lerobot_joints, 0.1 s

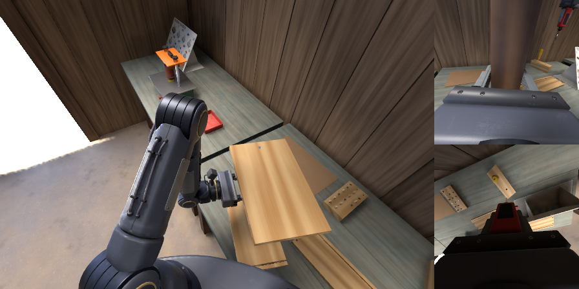R joints 36 17 -41 62 5 86 -12, 228 -665 419, 0 1 -100, -88 -47 0, 42. L joints -19 65 -25 124 -61 -94 -1, 412 -39 236, 36 -93 0, -93 -36 2, 60. Torso joints 590. Base. Head 12 49. Camera 49 14 840, 64 14 -76, 21 -98 0
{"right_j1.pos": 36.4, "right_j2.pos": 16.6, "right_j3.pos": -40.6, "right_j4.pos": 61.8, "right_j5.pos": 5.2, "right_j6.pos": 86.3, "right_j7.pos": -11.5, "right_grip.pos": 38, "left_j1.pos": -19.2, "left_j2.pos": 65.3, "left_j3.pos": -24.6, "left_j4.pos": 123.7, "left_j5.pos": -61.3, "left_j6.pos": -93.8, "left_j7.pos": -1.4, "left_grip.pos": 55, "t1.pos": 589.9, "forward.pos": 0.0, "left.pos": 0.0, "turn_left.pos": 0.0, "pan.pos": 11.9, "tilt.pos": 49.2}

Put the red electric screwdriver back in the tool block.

{"right_j1.pos": 37.9, "right_j2.pos": 17.3, "right_j3.pos": -38.7, "right_j4.pos": 69.4, "right_j5.pos": 5.6, "right_j6.pos": 77.3, "right_j7.pos": -20.4, "right_grip.pos": 29, "left_j1.pos": -19.1, "left_j2.pos": 65.2, "left_j3.pos": -24.5, "left_j4.pos": 123.8, "left_j5.pos": -61.3, "left_j6.pos": -93.9, "left_j7.pos": -0.5, "left_grip.pos": 46, "t1.pos": 590.2, "forward.pos": 0.0, "left.pos": 0.0, "turn_left.pos": 0.0, "pan.pos": 11.9, "tilt.pos": 49.2}
